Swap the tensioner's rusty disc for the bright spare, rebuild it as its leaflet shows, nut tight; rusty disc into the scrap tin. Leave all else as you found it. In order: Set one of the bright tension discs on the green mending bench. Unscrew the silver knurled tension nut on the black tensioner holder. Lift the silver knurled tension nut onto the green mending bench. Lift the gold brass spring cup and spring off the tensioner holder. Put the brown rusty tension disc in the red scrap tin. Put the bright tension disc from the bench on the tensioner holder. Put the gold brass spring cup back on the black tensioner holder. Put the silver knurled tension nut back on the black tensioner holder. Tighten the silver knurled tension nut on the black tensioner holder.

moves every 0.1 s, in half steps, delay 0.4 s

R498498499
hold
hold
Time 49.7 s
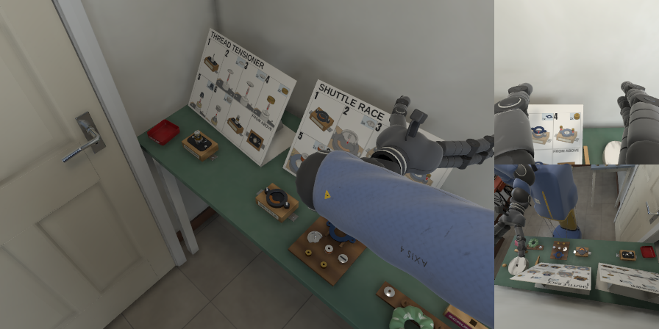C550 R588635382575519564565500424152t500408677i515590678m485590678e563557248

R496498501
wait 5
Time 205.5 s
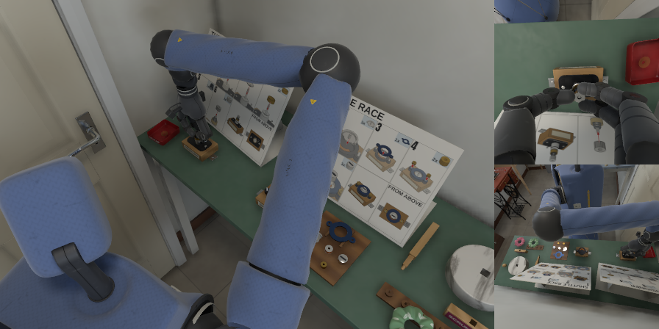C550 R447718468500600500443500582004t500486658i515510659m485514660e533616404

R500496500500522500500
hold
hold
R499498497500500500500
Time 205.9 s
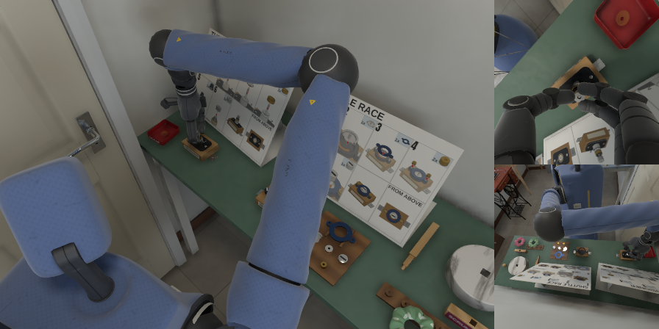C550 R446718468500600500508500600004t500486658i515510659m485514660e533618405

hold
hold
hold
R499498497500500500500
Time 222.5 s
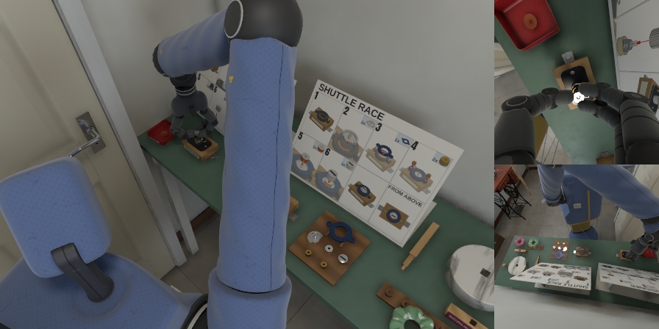C550 R446718469500600500593500536005t500484657i515512659m485513659e503578384

R502498501500602500500t500508496i500494497
R502498501500604500500
R503498499500604500500e526536523
R501498498500600500500
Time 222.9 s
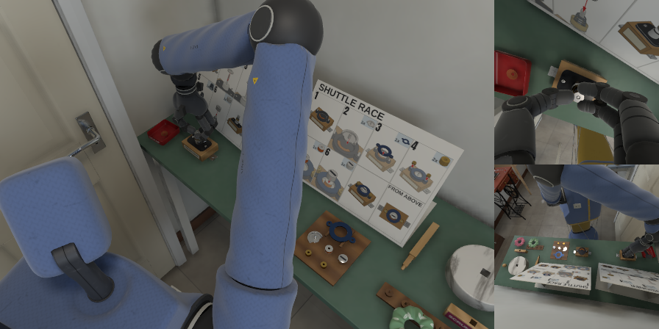C550 R446718470500600500586500449004t500485658i515511660m485512660e511584389

R501496498500600500500
R503498499500598500500
R501498496500598500500e519534519
R501496496500598500500
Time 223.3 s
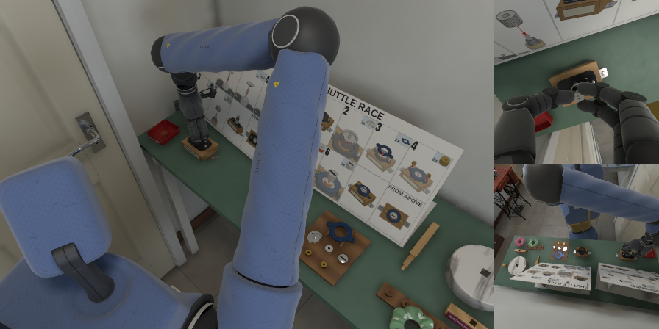C550 R446718470500600500525500403003t500485658i515510659m485512660e519592393

R501496496500598500500
R501498496500598500500e515534518
R499498496500598500500i500496498m500490495
R499498496500600500500
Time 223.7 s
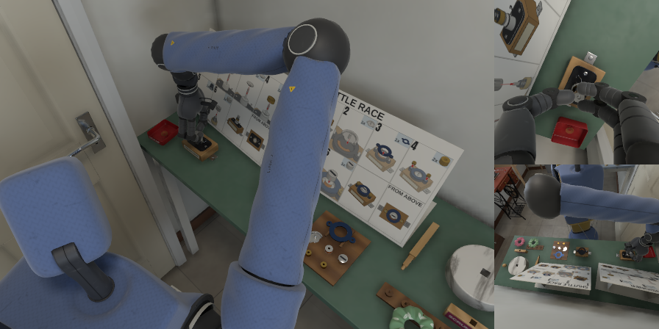C550 R447718470500600500452500412003t500485658i515509659m485512660e525600397

R499498497498598499500e512532516
R497498497498598499500
R497498497500596500500
R497498497500596500500e509530511
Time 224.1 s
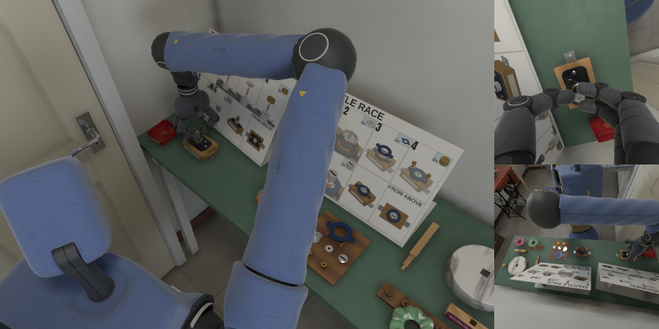C550 R447718469500600501405500469003t500486657i515509659m485514661e530607400

R496498499500594500500
R496498499500594500500e497502501
R498498499500590500500e494490498
R498500499500584500500
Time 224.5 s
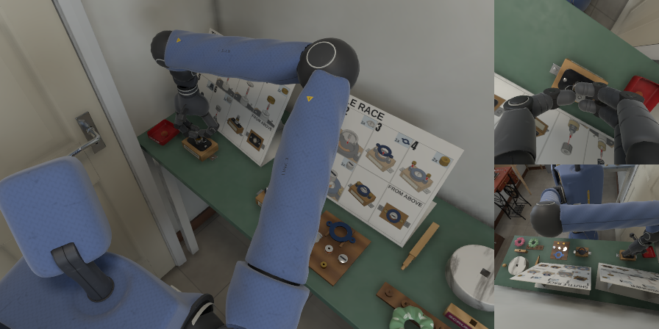C550 R447718469500600500406500533001t500487657i515506658m485514661e533614403

R497502501500562500500t500507497i500504503m500487494
R497502501500542500500t500504499i500503503m500492496e503512505
R497502501500534500500
R497504501500532500500
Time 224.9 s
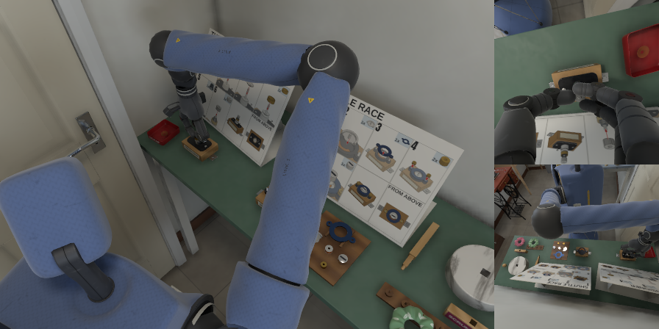C550 R447718468500600500457500590000t500487657i515503656m485515662e532615404

R497504501500532500500t500505498m500491496
R497504501500532500500
R497504503500526500500t500502500i500507505m500494498
Rm500497499
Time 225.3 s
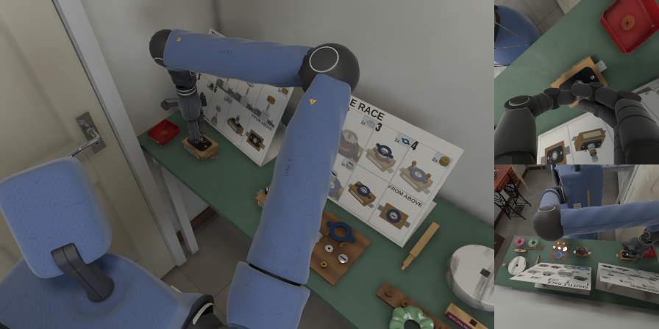C550 R446717468500600500491500600000t500488657i515501654m485513661e533617405

Rm500497499
hold
hold
R499500504t500501501i500508505m500498499e492488498
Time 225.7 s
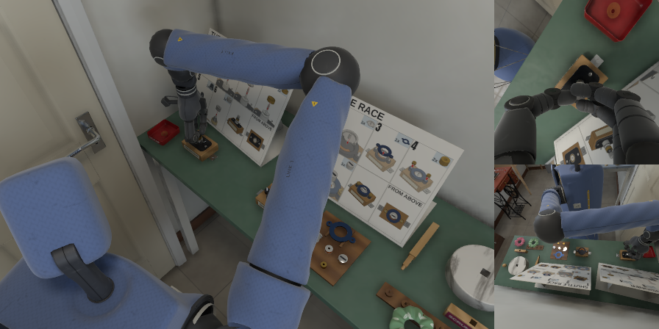C550 R446717468500600500517500599000t500488656i515500654m485510660e534620406

R499498504t500496502i500514506m500504500e490478493
R497498503t500490501i500519505m500510500e490478493
R499496504500500500500t500487502i500518505m500512500e490478493
R498494506t500491501i500520506m500512501e489476490
R498490506i500523507m500510501e489476490
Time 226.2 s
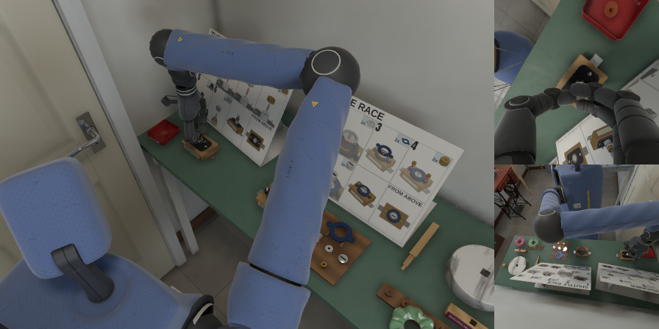C550 R446717468500600500518500598000t500488657i515500654m485510660e534618405

R498486506i500527508m500503500e489474490
R499480508i500531509e489472488
R499486502i500522504m500498500e489474488
R497488497i500502500e490478491
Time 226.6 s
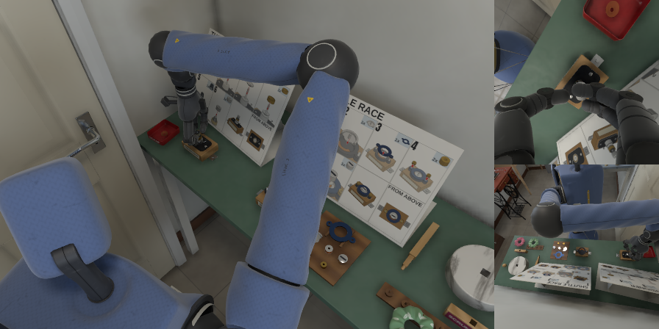C550 R446718467500600500518500598013t500476659i515502653m485521660e532613403

R497490497i500493499e494488494
Ri500490499
hold
Ri500497499
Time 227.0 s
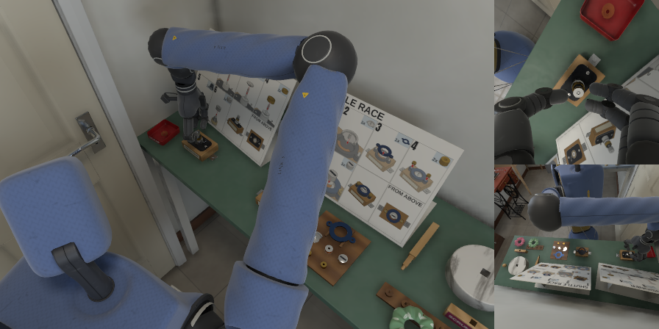C550 R446715469500600500518500598031t500475659i515532662m485525660e530607400

hold
hold
hold
Rt500499500
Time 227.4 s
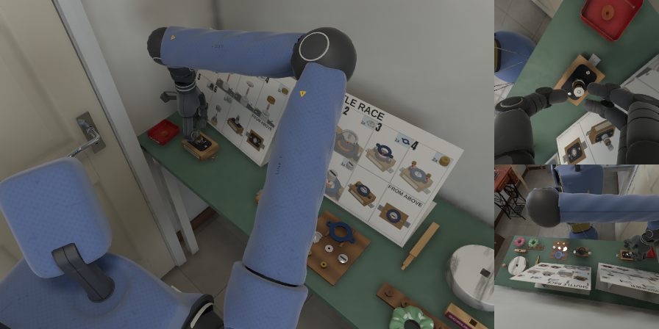C550 R446714468500600500518500598027t500475659i515525661m485523660e529605399

Rt500492507i500507507m500508507
Rt500473518i500528518m500528518
Rt500454519i500551519m500551519
Rt500446510i500556509m500556509
hold
Rt500478497i500518497m500518497
hold
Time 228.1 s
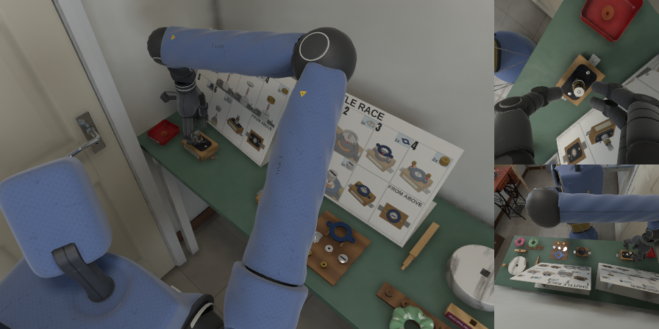C550 R446714468500600500518500598061t500458673i515542674m485542674e529605399

hold
R496498499500488500500t500504499i500496500m500496500
R496498499500474500500t500512500i500488500m500489500
R498498499501470498500i500488500m500489500
